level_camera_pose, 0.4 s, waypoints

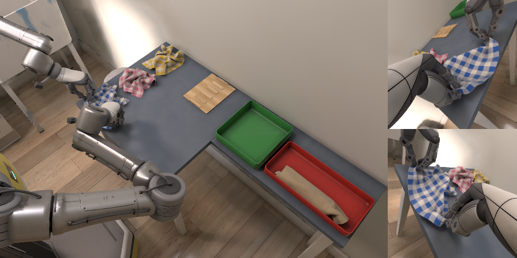R -376 920 666, -7 100 6, 19 -5 98, 0, tips 18 45 133, 24 60 135, 6 59 133, -11 57 132. L -513 922 806, 6 100 -7, -98 5 -17, 0, tips 18 -45 133, 26 -61 135, 6 -61 135, -11 -56 131. Base. Camera 968, -6 83 56, 100 7 0
R406730416493600506519495598000t500500500i500500500m500500500r500500500 L372730452506600493402505483000t500500500i500500500m500500500r500500500 B500500500

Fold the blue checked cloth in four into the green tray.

R415720411493600506519495598000t502520491i498485494m500497499 L379721448506600493402505483000t502481492i496514494m500508497r500501500
